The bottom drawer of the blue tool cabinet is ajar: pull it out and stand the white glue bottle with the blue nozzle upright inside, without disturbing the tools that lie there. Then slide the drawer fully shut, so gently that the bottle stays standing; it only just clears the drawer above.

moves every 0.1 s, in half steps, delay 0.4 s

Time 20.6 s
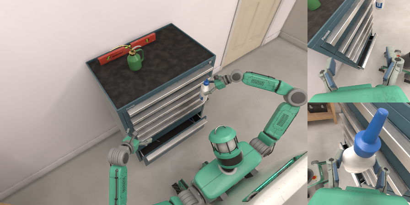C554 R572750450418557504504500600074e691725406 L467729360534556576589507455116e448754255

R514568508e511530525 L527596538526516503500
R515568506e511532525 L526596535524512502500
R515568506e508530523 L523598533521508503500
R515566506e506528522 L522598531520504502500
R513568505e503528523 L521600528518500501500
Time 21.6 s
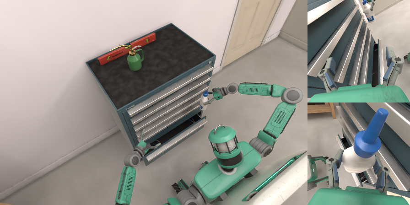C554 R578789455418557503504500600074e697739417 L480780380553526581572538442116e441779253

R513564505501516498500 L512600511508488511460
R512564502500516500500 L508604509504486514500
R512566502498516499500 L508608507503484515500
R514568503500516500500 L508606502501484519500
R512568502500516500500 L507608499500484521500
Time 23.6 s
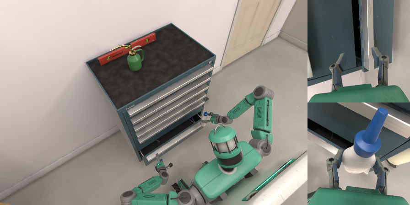C554 R590865460434557548559500581074e673765443 L484890382485544588540585464066e440819291

hold
hold
hold
R499494497
R497492496 L499494497
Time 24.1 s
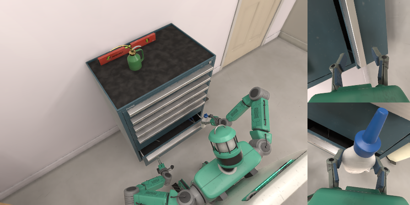C554 R591872460436557552563500577074e670770445 L483902380472549583526587458066e443824297

hold
hold
L500498500
hold
L497502510
L490514531
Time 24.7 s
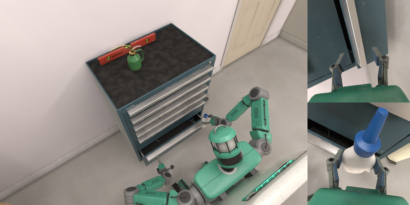C554 R591872460436557552563500577074e670770445 L483901379472549583527587458066e442824297

L482526547
L480530555
L483526550
L486520541
L490514526
hold
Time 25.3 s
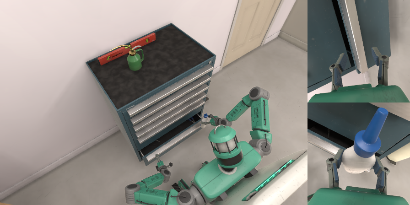C554 R591872460437557552563500577074e670770445 L481906387472549583527587458066e444825301

L499498502
L501496498500498500460
L500496500500498500460
L501496498500500500460
hold
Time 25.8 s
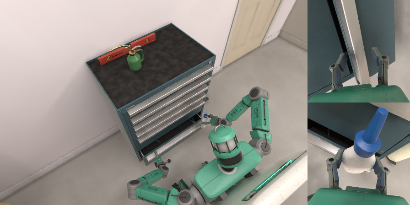C554 R591872460436557552563500577074e670770445 L478910395472549583527587458066e446827308

L499498497500500500460
L498498499500500500490
L498498499500500500490
L498498499501500498490
hold
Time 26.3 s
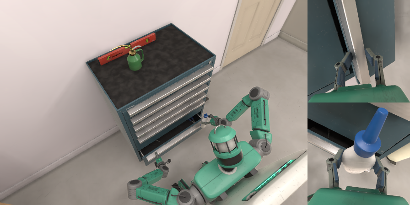C554 R591872460436557552563500577074e670770445 L478910395472549582527587458035e446827308

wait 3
L507496488e499506490
L516496472
L528496454
L537496443
L544496430
L549494422499500497500
L553494415
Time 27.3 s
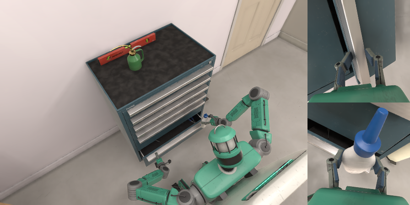C554 R591872460436557552563501577074e670770445 L479910393472548583526587458035e446828306

L553494415e504522464
L553494415e507524463
L553494415e510526466
L552494417e512526470
L549494422e513526473
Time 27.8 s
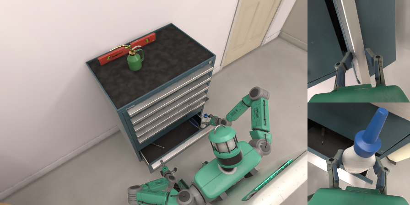C554 R591872460436557552563501577074e670770445 L491910374471548583526587458035e447832300

L543494432e511522476
L534494443
L525494459
L518494471
L509494484
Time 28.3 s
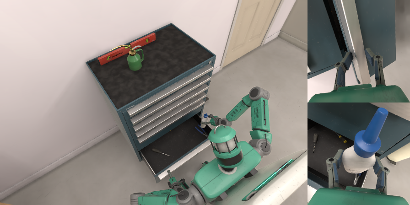C554 R591872460436557552563501577074e670770445 L505910352471548583526587458035e450841291

hold
hold
hold
R471510491502496501500
R440524480502490501500
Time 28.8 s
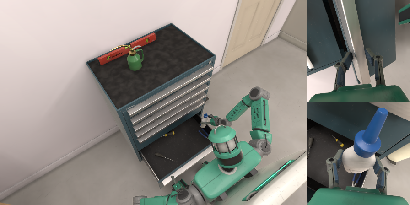C554 R591872460436557552563501577074e670770445 L512910342471548583526587458035e453845288

R421536474501484498500
R414538470501482498500
R411542471500482500500e413544511
R413546472500482500500e416546506
R415548471500482500500e418552500
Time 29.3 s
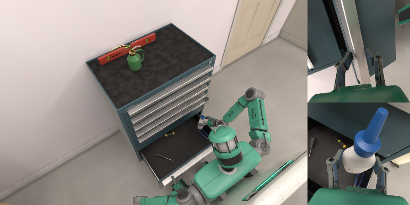C554 R582876458434557549560500580074e663773447 L512910342471548583526587458035e453845288

R418552470500482500500e421558494
R422556472500482500500
R430564474500482500500
R445576476500482500500
R461586480500484500500e464586482
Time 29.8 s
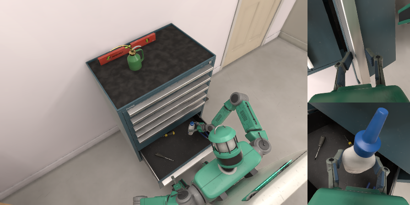C554 R559890451427557537545500589074e641786449 L512910342471548583526587458035e453845288

R474592485500486500500e473590478
R485596489502488501500e482594474
R497592494e489590471
R500584496501498498500e492582470
R503562499e494562474
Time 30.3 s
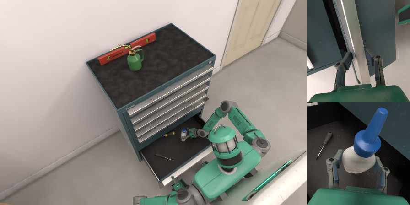C554 R543912445422557525531500595074e626805446 L512910342471548583526587458035e453845288

R503542499e496544479
R503518504e497522489
hold
R503496499
hold
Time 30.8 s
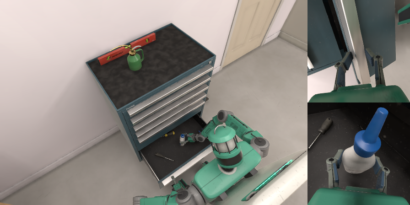C554 R541934443421557522527500596074e623827438 L512910342471548583526587458035e453845288

hold
R501500498
R500504500
R501494498 L501498498500500500500
hold
hold
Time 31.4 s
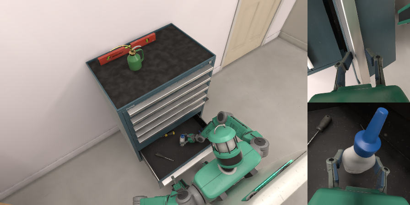C554 R541936443421557522527500596074e623830437 L512910342471548583526587458035e453845288

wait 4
R500498500
R500504500
R503508499
R503496499 L500498500500500500500
hold
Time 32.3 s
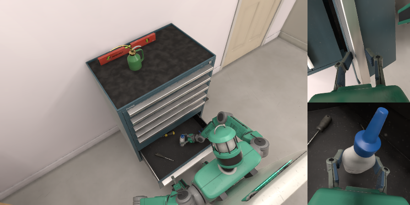C554 R541937443421558522527500596074e623830437 L512910342471548583525587458035e453845289

hold
hold
hold
hold
hold
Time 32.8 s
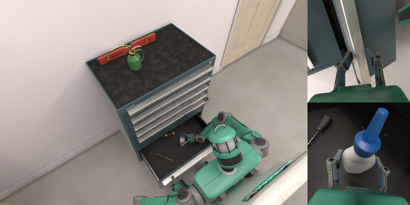C554 R541937443421557522527500596074e623830437 L512910342471548583525587458035e453845289

R501502498
R501506498
R501496498 L500498500500500500500
hold
hold
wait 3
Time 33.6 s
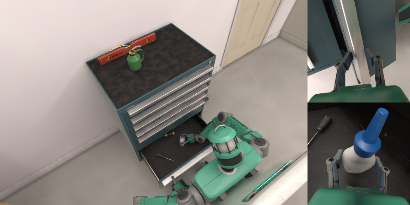C554 R541937443421557522527500596075e623831437 L512910342471548583525587458035e453845289

R502496501500500500537
hold
hold
R501498498
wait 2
R503494499
R506474497
